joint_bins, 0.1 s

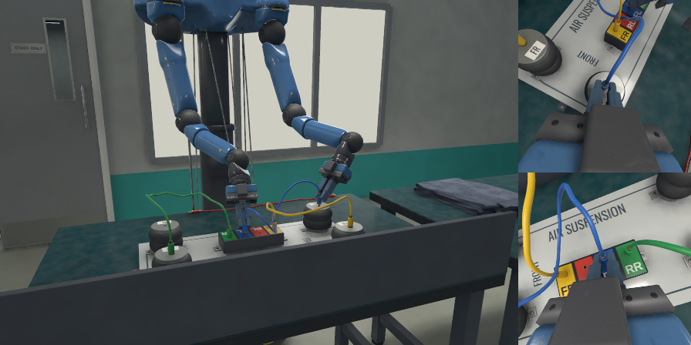R joints -23 14 64 -31 -44 49, 618 -79 84, 67 -11 -74, -18 -98 -1, 13. L joints 16 19 65 43 -83 -92, 574 204 127, 24 -63 -74, -94 -34 -1, 13. Torso joints 811. Base. Camera 1607 -362 499, -92 31 -24, 32 95 -1

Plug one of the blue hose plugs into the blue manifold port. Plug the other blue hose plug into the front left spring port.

128 128 128 128 128 128 0 128 128 128 128 128 128 0 128 128 128 128
